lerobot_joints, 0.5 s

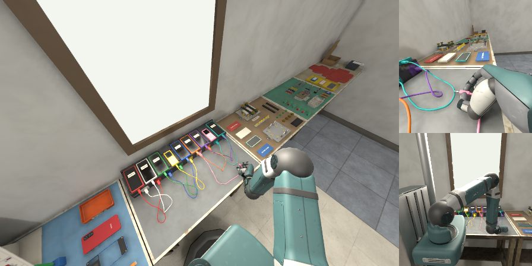R joints -41 64 117 -61 62, 454 391 -2, 7 76 -64, 100 -7 2, 0, tips 18 36 106, 19 56 108, 6 45 63. Torso joints 698. Base. Head 52 50. Camera -13 234 825, 40 51 -77, 79 -62 0
{"j1.pos": -41.0, "j2.pos": 64.4, "j3.pos": 116.7, "j4.pos": -61.0, "j5.pos": 62.4, "grip.pos": 0, "thumb_x.pos": 18.1, "thumb_y.pos": 35.9, "thumb_z.pos": 105.6, "index_x.pos": 18.6, "index_y.pos": 55.8, "index_z.pos": 107.8, "middle_x.pos": 6.3, "middle_y.pos": 44.7, "middle_z.pos": 62.7, "t1.pos": 697.8, "forward.pos": 0.0, "left.pos": 0.0, "turn_left.pos": 0.0, "pan.pos": 52.0, "tilt.pos": 50.0}

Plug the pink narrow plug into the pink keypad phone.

{"j1.pos": -41.0, "j2.pos": 65.9, "j3.pos": 116.0, "j4.pos": -62.8, "j5.pos": 64.1, "grip.pos": 0, "thumb_x.pos": 19.7, "thumb_y.pos": 46.9, "thumb_z.pos": 100.1, "index_x.pos": 21.1, "index_y.pos": 44.8, "index_z.pos": 101.3, "middle_x.pos": 6.3, "middle_y.pos": 44.8, "middle_z.pos": 62.6, "t1.pos": 697.6, "forward.pos": 0.1, "left.pos": 0.0, "turn_left.pos": 0.0, "pan.pos": 52.0, "tilt.pos": 50.0}
